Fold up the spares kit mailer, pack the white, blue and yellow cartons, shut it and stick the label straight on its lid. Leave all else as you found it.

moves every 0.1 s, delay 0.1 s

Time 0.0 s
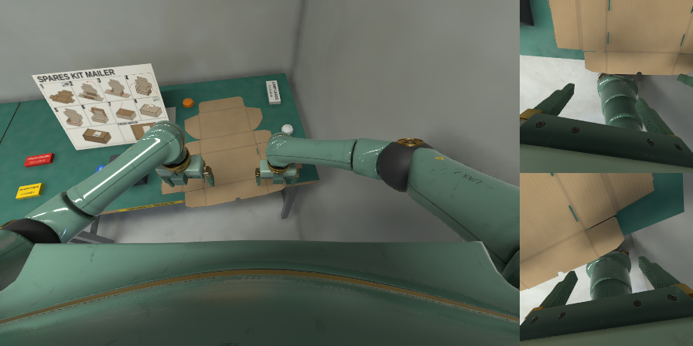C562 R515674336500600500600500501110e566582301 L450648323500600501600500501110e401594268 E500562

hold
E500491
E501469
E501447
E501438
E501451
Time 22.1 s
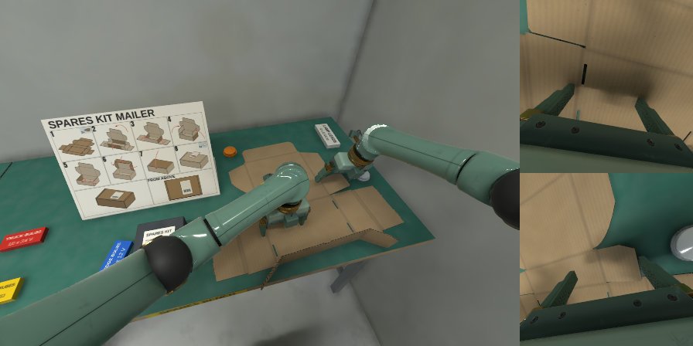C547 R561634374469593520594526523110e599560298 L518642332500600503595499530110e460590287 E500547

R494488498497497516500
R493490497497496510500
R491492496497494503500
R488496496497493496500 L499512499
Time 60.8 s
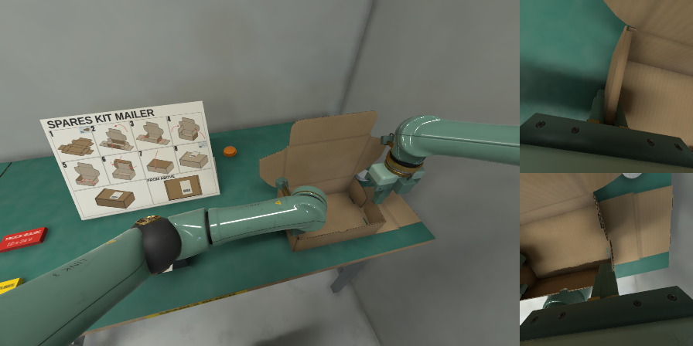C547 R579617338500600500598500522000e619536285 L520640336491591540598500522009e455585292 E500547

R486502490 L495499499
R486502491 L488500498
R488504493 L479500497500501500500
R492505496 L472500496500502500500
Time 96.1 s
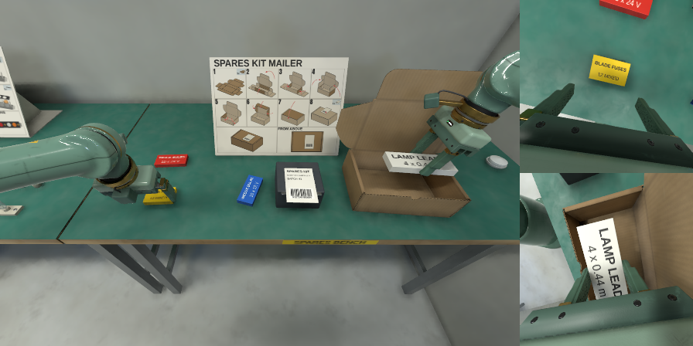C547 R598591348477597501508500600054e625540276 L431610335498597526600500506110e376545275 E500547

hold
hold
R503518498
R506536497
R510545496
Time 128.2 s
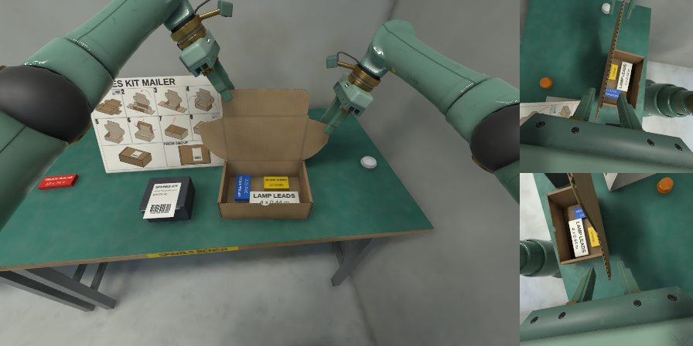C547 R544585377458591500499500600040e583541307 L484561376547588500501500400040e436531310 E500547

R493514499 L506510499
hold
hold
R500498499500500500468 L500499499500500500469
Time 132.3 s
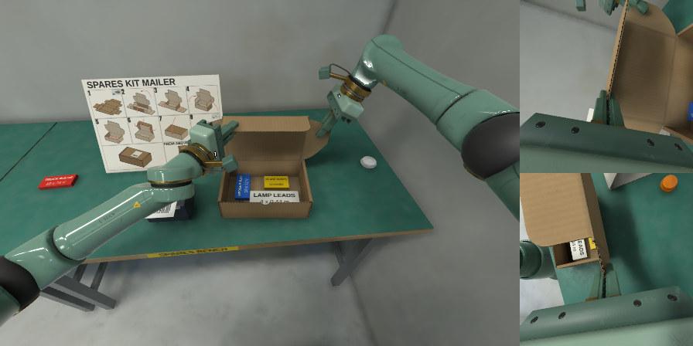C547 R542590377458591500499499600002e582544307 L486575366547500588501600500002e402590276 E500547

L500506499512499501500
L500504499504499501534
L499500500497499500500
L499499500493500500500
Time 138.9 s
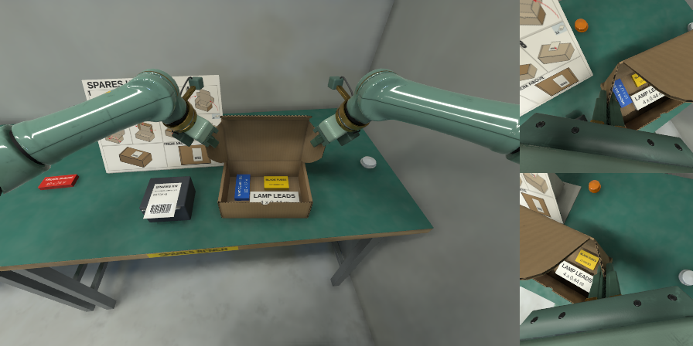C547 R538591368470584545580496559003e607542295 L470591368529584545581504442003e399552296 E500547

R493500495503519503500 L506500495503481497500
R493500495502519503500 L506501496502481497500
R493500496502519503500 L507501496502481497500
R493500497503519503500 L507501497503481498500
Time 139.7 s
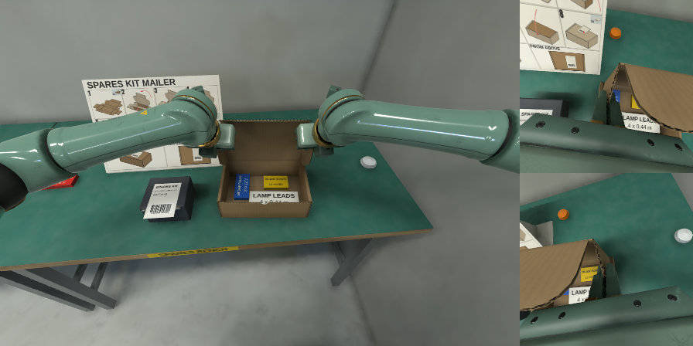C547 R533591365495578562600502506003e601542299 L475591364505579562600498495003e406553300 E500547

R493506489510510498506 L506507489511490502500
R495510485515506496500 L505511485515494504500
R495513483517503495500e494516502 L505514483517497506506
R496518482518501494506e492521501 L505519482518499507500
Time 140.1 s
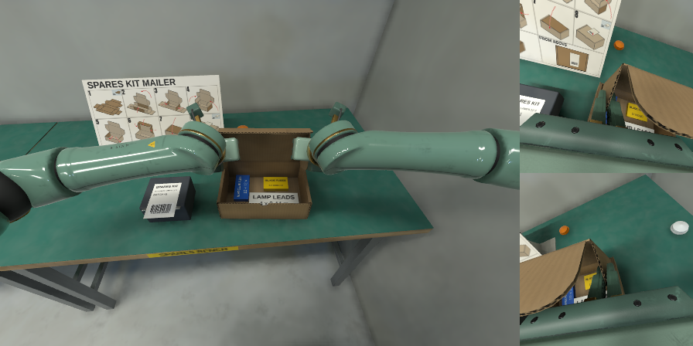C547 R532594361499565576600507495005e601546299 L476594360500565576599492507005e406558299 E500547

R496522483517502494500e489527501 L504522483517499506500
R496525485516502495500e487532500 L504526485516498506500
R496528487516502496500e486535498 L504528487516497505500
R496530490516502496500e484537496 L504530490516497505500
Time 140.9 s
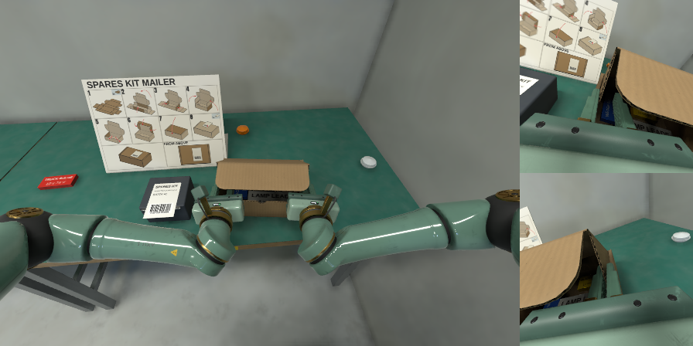C547 R531609350501521598600506497004e597569294 L477610350499522598600493503026e408577291 E500547

hold
hold
L500499497
L501494478
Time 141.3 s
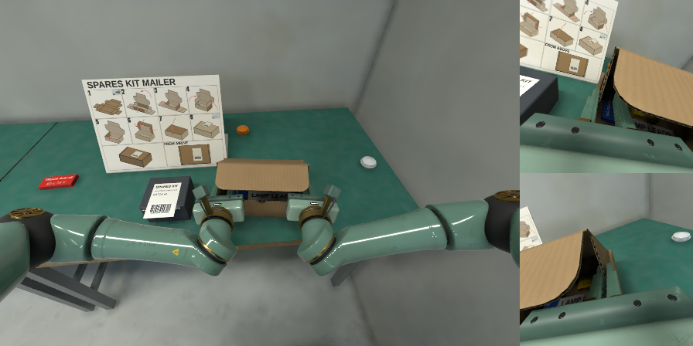C547 R531609350501521598600507497004e596569294 L477610349498523597600494504026e409577291 E500547

L501490460e496515487
L500492467
hold
hold
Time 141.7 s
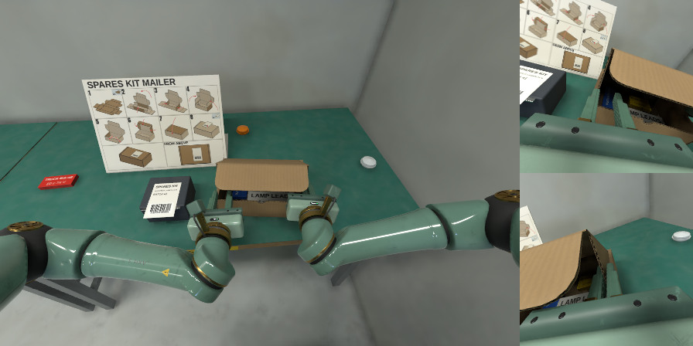C547 R531609350501522598600506497004e596569295 L477607338498523597600494504025e407581288 E500547

hold
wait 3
L501501500
hold
L500500499
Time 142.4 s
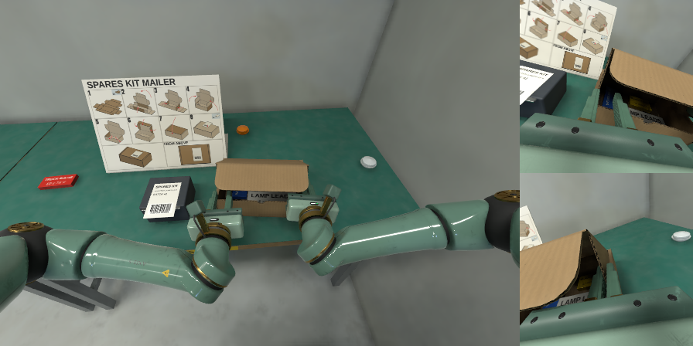C547 R531609350501522598600506497004e596569294 L477607338497523597600494504025e407582287 E500547

hold
hold
L492497502497505505540
L484495503493510509540
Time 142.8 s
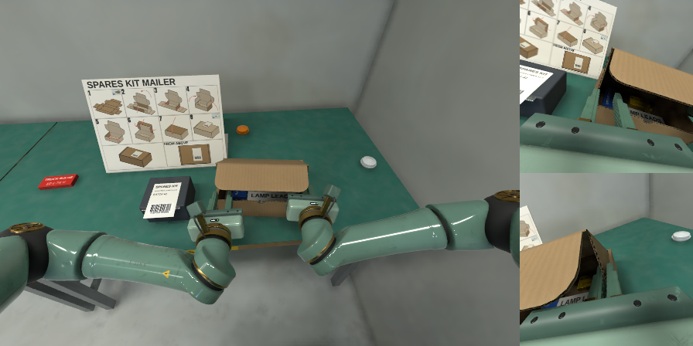C547 R531609350501522598600506497004e596569294 L477607338497523597600494504025e407582287 E500547

L480493503491513511540
L481494503491513511525e469455503
L481493503491513511500e471454500
L481493504491513511500e472456495
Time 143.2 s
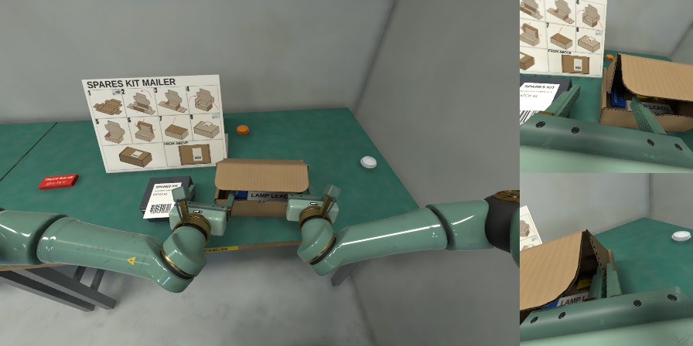C547 R531609350501522598600506497004e596569294 L470605339509534594599508487091e395567289 E500547

L481494503490513511500e474458491
L481494503490513511500e476460488
L481494503491513511500e479464486
L482493503491513511500e482465486
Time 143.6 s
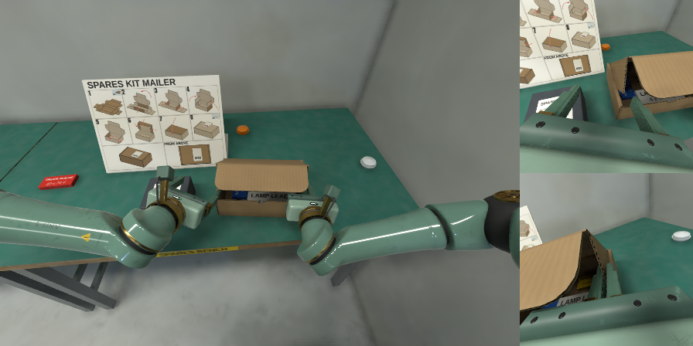C547 R531610350501522598600506497004e596569294 L462603340520548586592521467091e384549286 E500547

L488489503491513510500
L495486502490512511500
L499484502490512512500
L500484501491513512500e502471499
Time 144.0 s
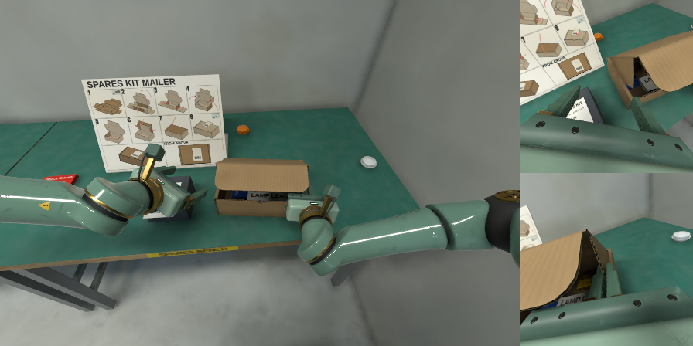C547 R531609350501522598600506497004e596569294 L457598341526562574580529448091e379535281 E500547

L500484501491513511500e502478498
L500483501491513511500e504480500
Re500502500 L501484501490513512500e508477503
L502484501490513512500e513474506
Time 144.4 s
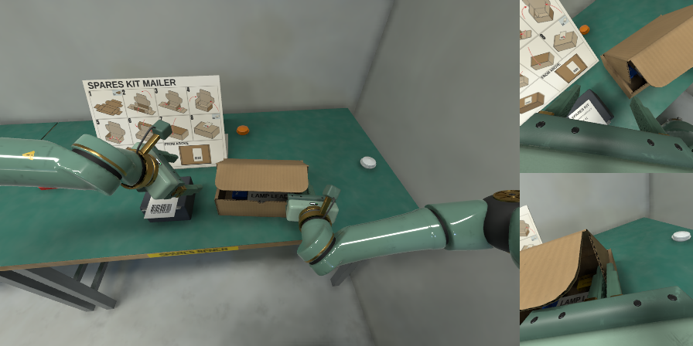C547 R531610351501522598600506497004e596569295 L457592342527575561563534430091e380525281 E500547

L507485501491513512500
L512487501491513512500
L518488502491512512500
L521488502491512512500
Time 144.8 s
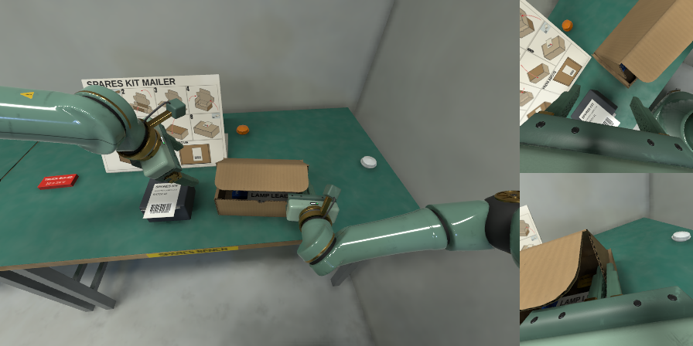C547 R531609350501522598600506497004e596569294 L459585342523586545543533416091e387514284 E500547

L522489502491513512500
L522490502491513511500
L525492504491513511500
L528496507491512512500
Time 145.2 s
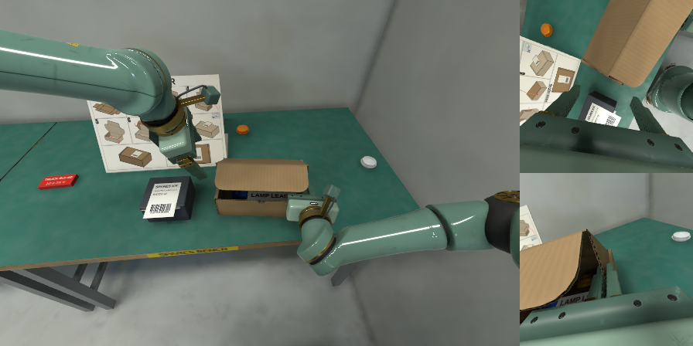C547 R531609350501522598600506497004e596569294 L468581344514594530521527406091e401506292 E500547

L534503512491512512500
R501501501499501500521 L536510514492512511516
L525514508498508506500
L509516500506503502500
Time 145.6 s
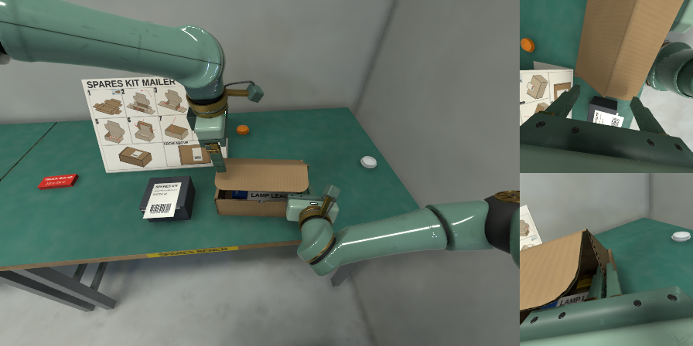C547 R531609350502522598600506497012e596569294 L481582348502599516500516401095e421507302 E500547

L499517496510500500500e497499499
R499497495 L498516495509499499496e498496498
R500494477 L500510497506499499500e499498499
R498491461499500500500 L500503499502500500496
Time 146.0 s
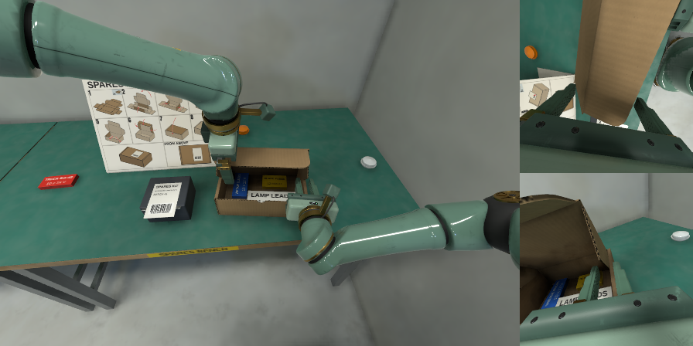C547 R531610350502523597600506496025e596570294 L484589348500597525497525403102e424508303 E500547

R485493469493499498500e495512496
R472498487486499497500e480505508 L499499499500500500496
R465502498483499496500e471503514
R467506500483499497540e471503512 L500500500500500500496
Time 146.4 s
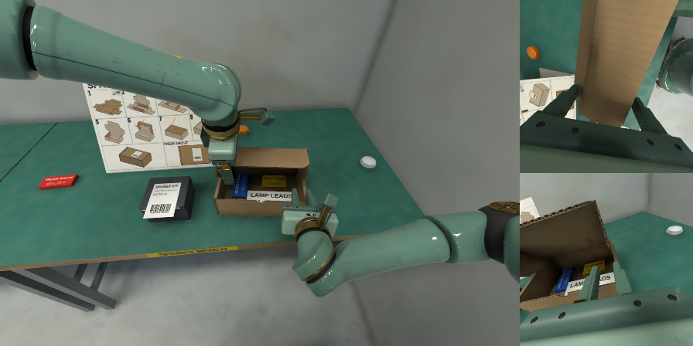C547 R525607339502532595600504497025e594574293 L484590347500596527497527404094e423508303 E500547

R480512502489499498540e481502507
R493517505496500499524e491501502 L501499499500500500496
R500514504e498501500
L500500500500500500496
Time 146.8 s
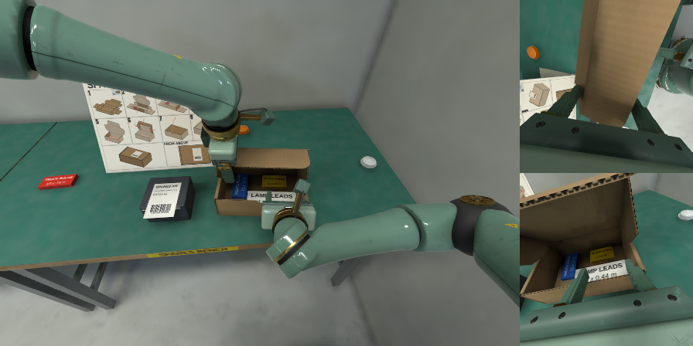C547 R516612340503547588600499497066e586575296 L484590347500596527497527404087e424508303 E500547

hold
L500500499500500500496
R500500499
R500503499 L500500499
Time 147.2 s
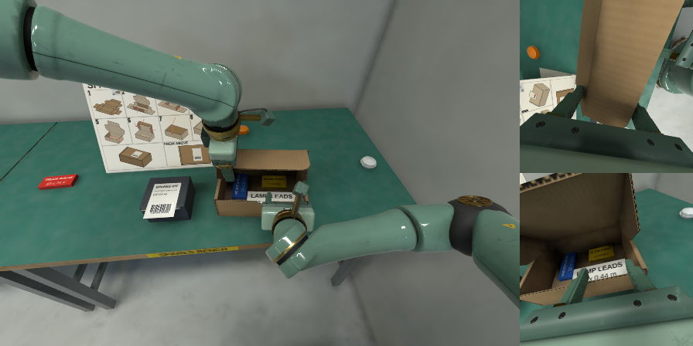C547 R516614341503547588600499497066e586575296 L484590347500596527497527404079e424508302 E500547

R500505500
R500504500
R500505499
R500506499
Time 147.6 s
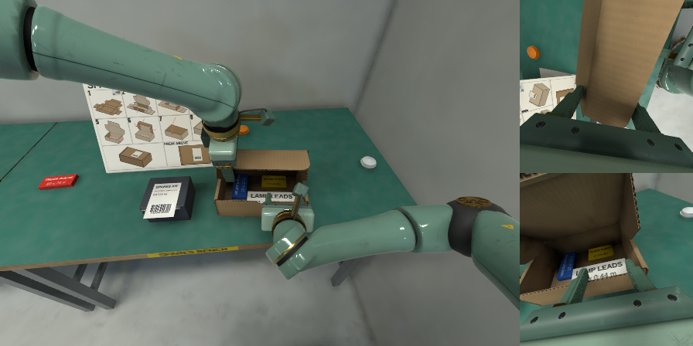C547 R516615341503546589600499497066e585575296 L484590347500596528497528404079e424508303 E500547

hold
R500507499
hold
R500507499498500501500
hold
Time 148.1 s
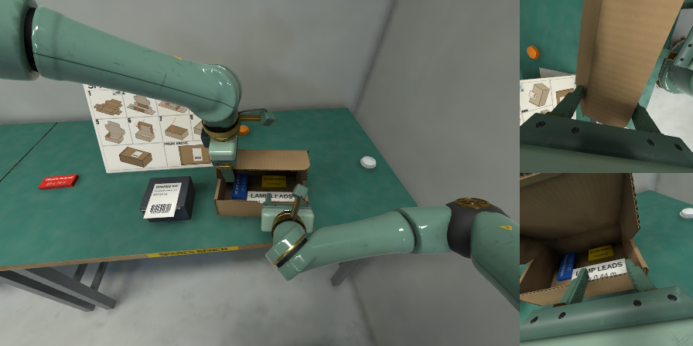C547 R516615341503545589600499497066e585576296 L484590347500596528497528404079e424508303 E500547

L499501500500500500504
R500508499 L498506497498500500500
L497511494495500500500
L498512490492500500500
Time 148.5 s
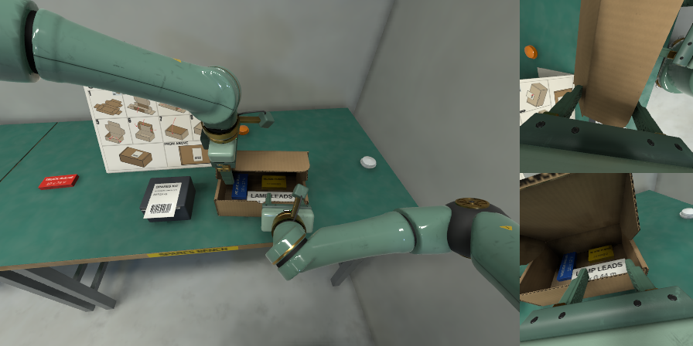C547 R516615341503545589600499497066e585576296 L483592347501597526497526403083e423508303 E500547

L499509488489500500519
L499506487486500500500
L499503489484500501500
L500499493483500501500
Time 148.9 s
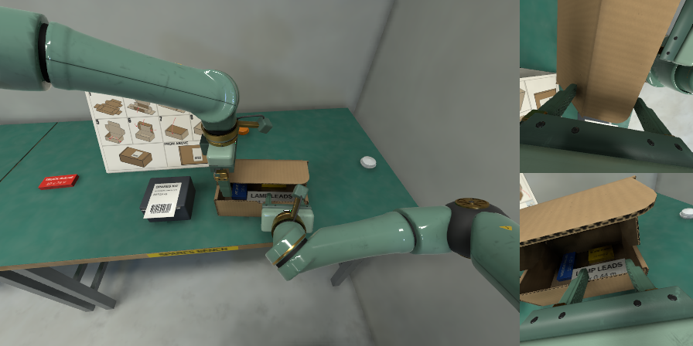C547 R516615341503545589600499497066e585576296 L482595342500600510497510400102e423512304 E500547

L501495498483500500500
L501493501483500500500
L501493502484500500500e512517507
L501497505489501500500e509519506
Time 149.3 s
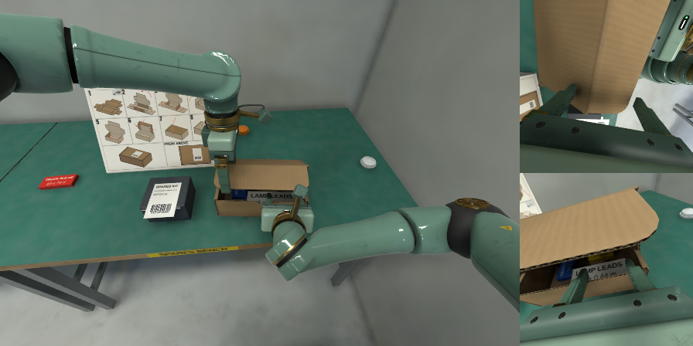C547 R516615341503545589600499497066e585576296 L483593341499599485498485401102e427516306 E500547

L500502508496500500485e505514504
L500504511e505508502
L500504512503500500478e504505502
R500508499 L500503511507500500500e498500500
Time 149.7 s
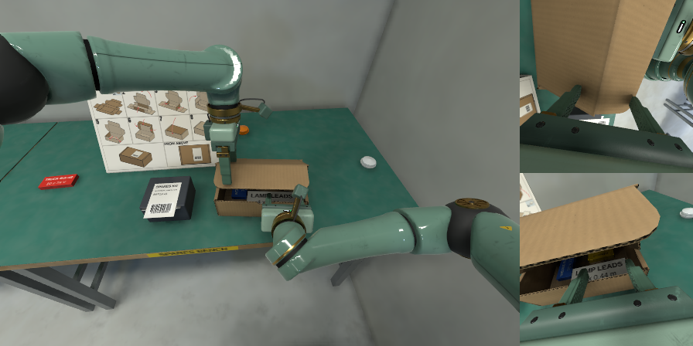C547 R516615341503545589600499497066e585576296 L483593344500598480497480402075e430522308 E500547

L500503508510500500500
L500501504507500500500
L500500502503500500500
hold
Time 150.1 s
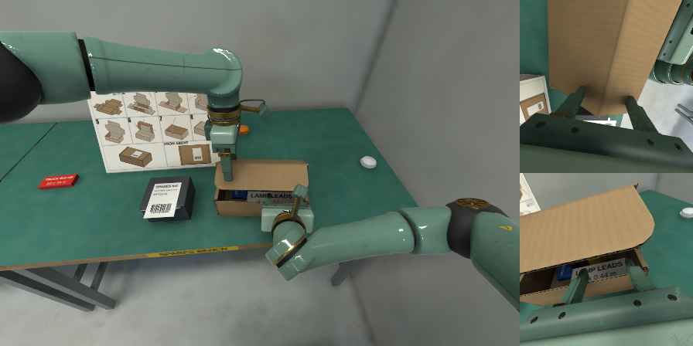C547 R516615341503545589600499497066e585576296 L483593346500599489497489401073e429521308 E500547

R500508499
L500500501502500500500
L500500502508500500500
L500499503515500500500
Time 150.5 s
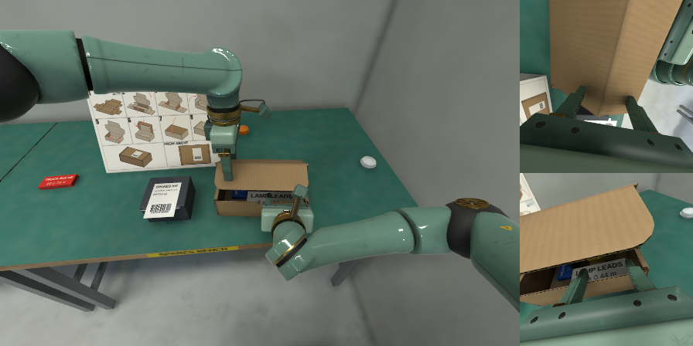C547 R516615341503545589600499497066e585576296 L483593347500600492497492400073e428521308 E500547

L500499504519500500500
L500499504520500499503
L500499504520500499500
L500500505520500500489
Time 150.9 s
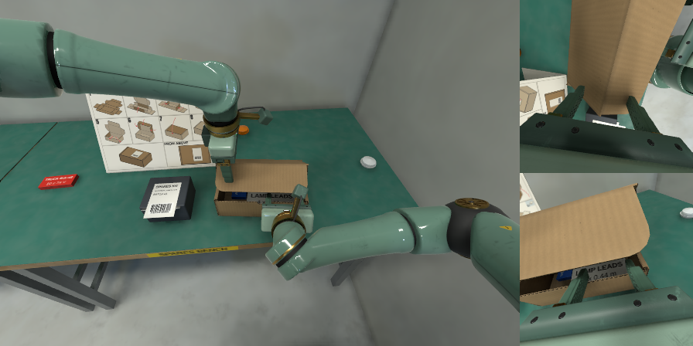C547 R516615341503545589600499497066e585576296 L483593348501598519497519402076e423516305 E500547

L500504508518500500500
L500508511515500500483
L499510510513500500500
L499510508512500500485
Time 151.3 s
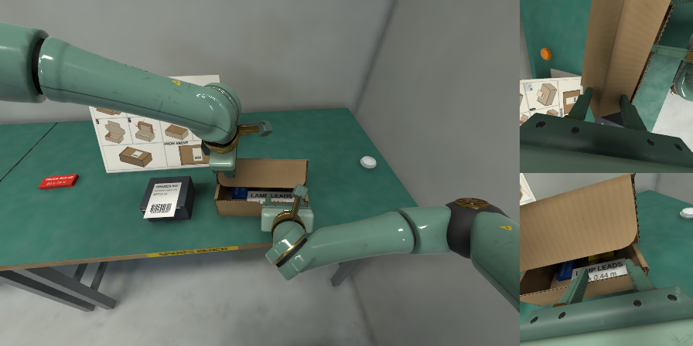C547 R516615341503545589600499497066e585576296 L483594351501591542497542409049e420514304 E500547

L499510505511500500500
L499510503510500500500
L499512500508500500500
L499514497506499500503
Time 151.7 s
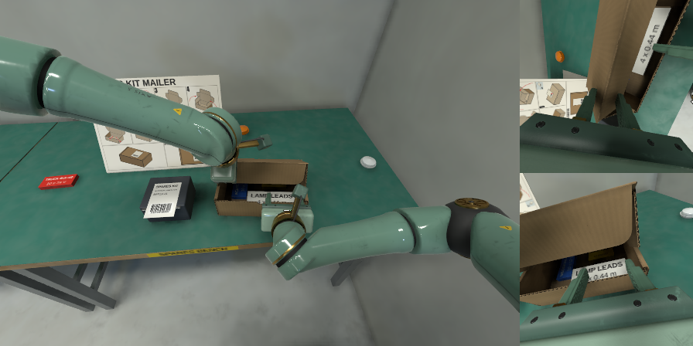C547 R516615341503545589600499497066e585576296 L483597351502583555498555417035e420516305 E500547

L499516494507499501500
L499518493508500501500
L499520493
L499519494
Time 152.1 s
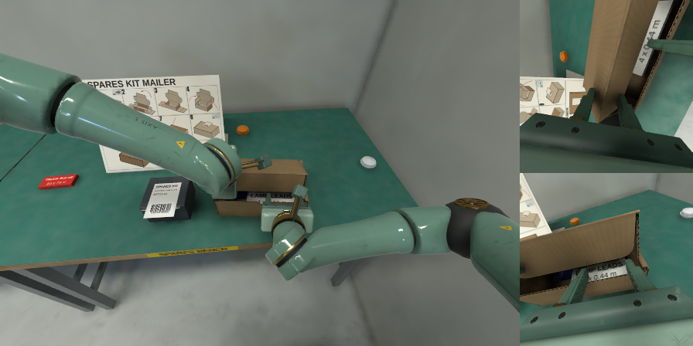C547 R516615341503545589600499497066e585576296 L483603348502577563498563423039e422520306 E500547

L499513496
Le504502501
hold
L499503501
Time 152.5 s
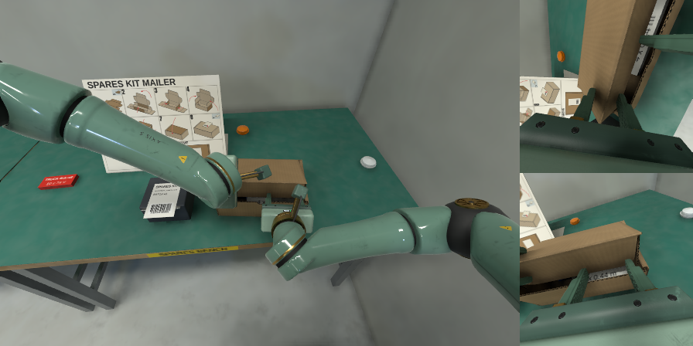C547 R516615341503545589600499497066e585576296 L483607346502577564498564423039e422523307 E500547

R500507498 L499503501498499500509
R499499493 L499504499493499500500
R498491489497500501500 L499504496487500501500
R502487489495500501500 L499501494483500501500
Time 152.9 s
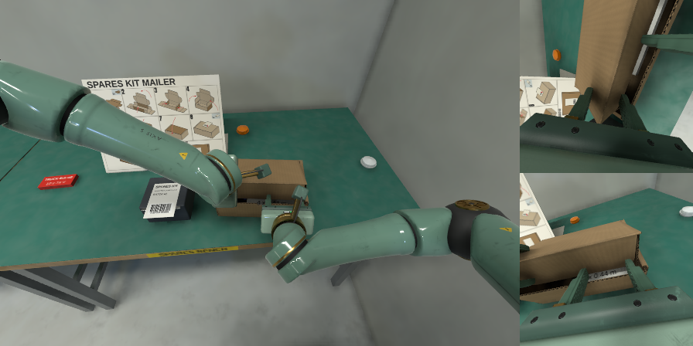C547 R516614339503547588600499497066e585576295 L483608346502581559498559419048e422523306 E500547

R507489491492500501500e509493500 L500501492482500501500
R509492492491500500500e510490501 L500501492483500500500
R509493493491500500500 L500502492483500500510
R510493493490501500500 L500502492483500500500
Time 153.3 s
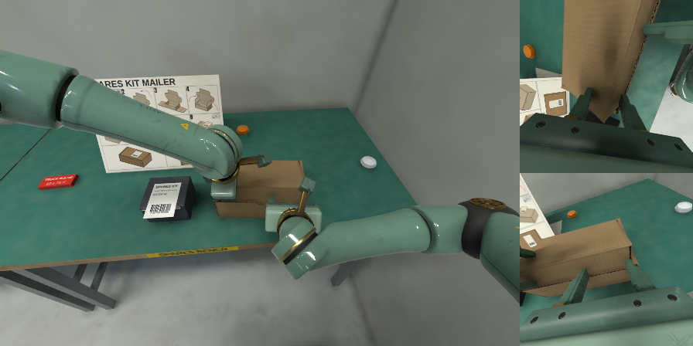C547 R518610335502556583600500498066e588575295 L483608343501592538497538408050e422520306 E500547

R509493493491500500500 L500502492484500501514
R506495495494500500500 L500508492486500501500
L500514494489500500500
L500516496492500500500
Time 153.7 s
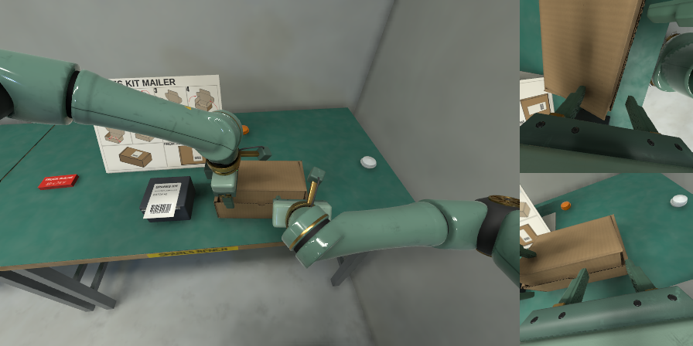C547 R522608333502564576600500497066e592572295 L483610340500598518497518402073e422521306 E500547

L500514498494500500500
L500512499496500500500
L500511498497500500500
L500507499
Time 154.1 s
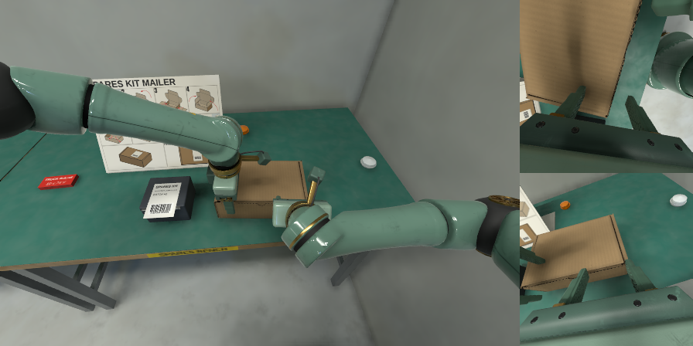C547 R522608333502564576600500497066e592573295 L483616339501600510497510401072e423527308 E500547

hold
hold
hold
R504499503497500500464 L499478500500500500460
R509497507494500501500 L496456503e493469493
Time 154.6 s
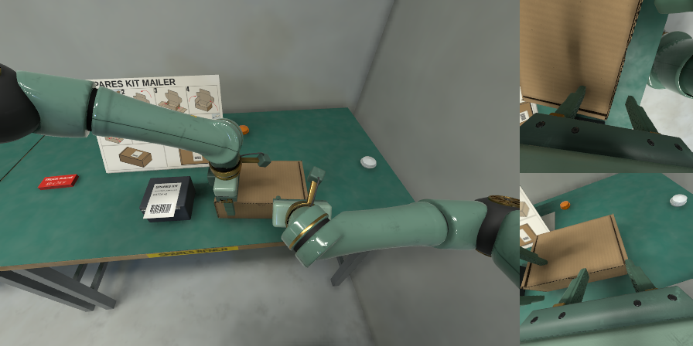C547 R522608333502564576600500497066e592573295 L483617339500600509497509400073e424528308 E500547

R511495509493500501500 L487451513504500500500e485469490
R511496509493500500500 L476458524509500499500e476478488
R510496510493500500500 L469463530511501499500e471484486
R510496510492500500500 L466464531512501499500e471486485
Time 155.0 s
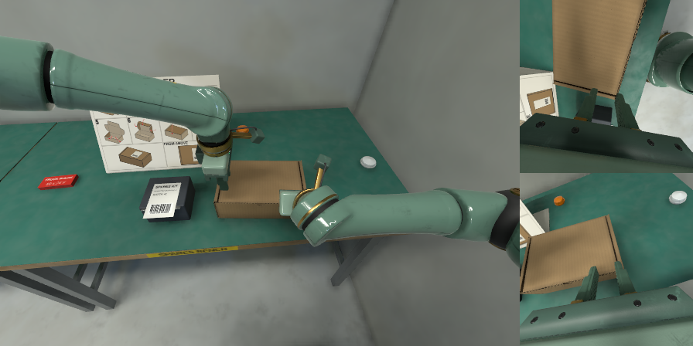C547 R526607336502571570600500497030e596568295 L477599344501599515497515401033e417517304 E500547

R512496509492500500500 L466465530514501499500
R512495509493500501500 L466465528515501498500
R511496509493500501500 L464467525517501498500
R510496510493500500500 L462471523518501498500
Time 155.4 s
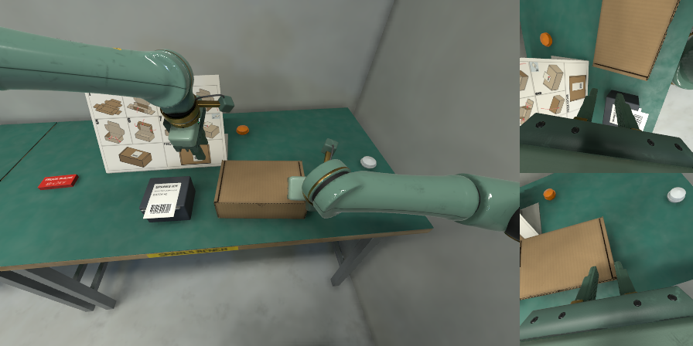C547 R530605341502578562600500497030e600563295 L463585357504594534496534406033e405513297 E500547

R510496509492500500500 L464477517519501498500
R511496509492500500500 L466483510520501498500
R512496509493500500500 L470491502520501498500
R511496509493500500500 L473499494520501498500
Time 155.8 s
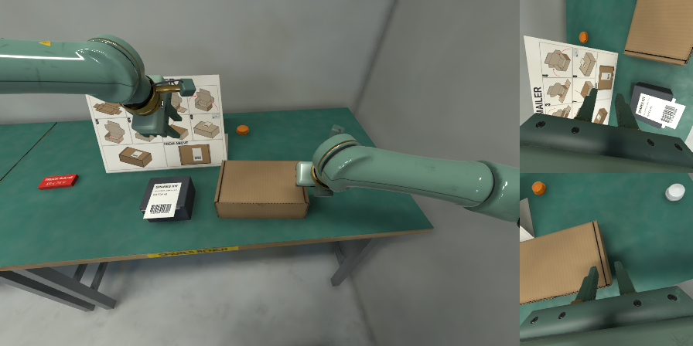C547 R535603345501585553600500497030e603559294 L448574364507581558496558419033e390515287 E500547

R511496509493500500500 L478509485520501498500
R511496510493500500500 L481516479520501498500
R511496510492500500500 L485523472520501498500
R511496509492500500500 L488529466519501498500
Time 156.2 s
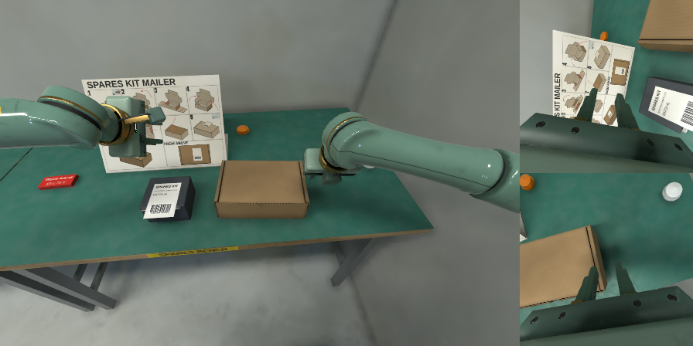C547 R539602349501590544600500498030e604556294 L438577359511561578497579438033e376526274 E500547

R511496509493500501500 L492532462518501498500
R511496509493500501500 L495535461516501498500
R511496509493500500500 L498536461514501498500e495527484
R511496510493500500500 L500537461513501499500
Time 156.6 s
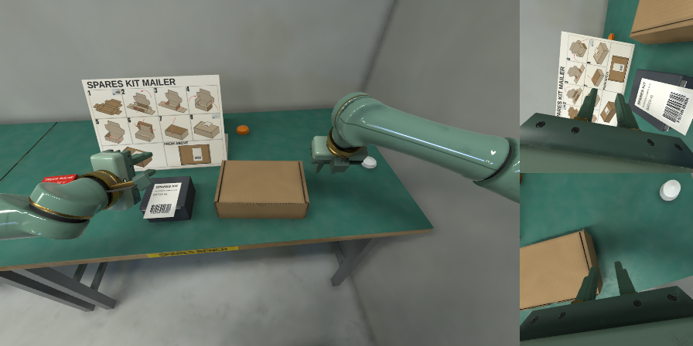C547 R544600353500594534600501498030e604554295 L435590344513540591499592460033e368541262 E500547

R511496510493500500500 L502537461513501499500
R511496509492500500500 L502537460512501499500e505534495
R511496509493500500500 L503537460511501499500
R510495509494500500500 L503535463509501499500
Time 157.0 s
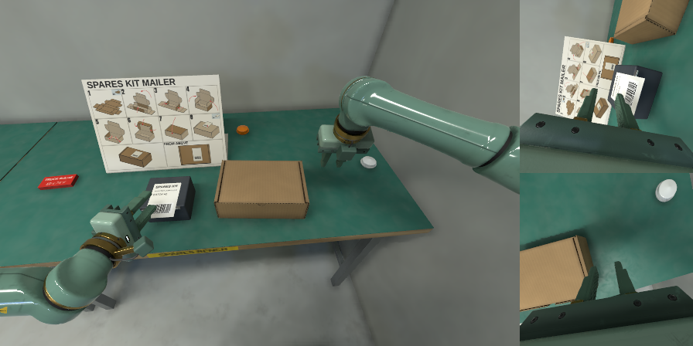C547 R548599357500597523600500498030e603551297 L435606328515523596500597477033e368553259 E500547

R507497505496500500500 L503522476506501499500
hold
hold
hold
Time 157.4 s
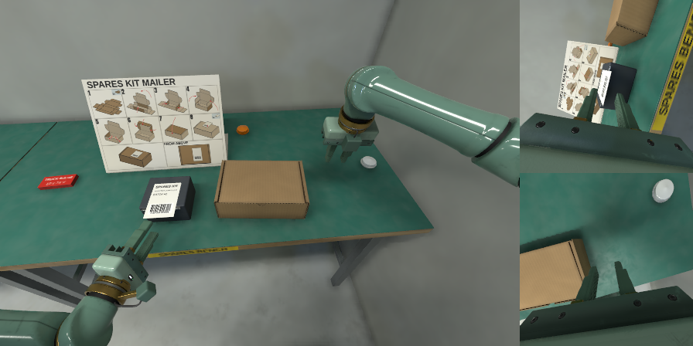C547 R551598359500598517600500498030e601550298 L436615317516513598502599486033e371562258 E500547

hold
L502502516500501500500
L504504531500502500500
L505504531
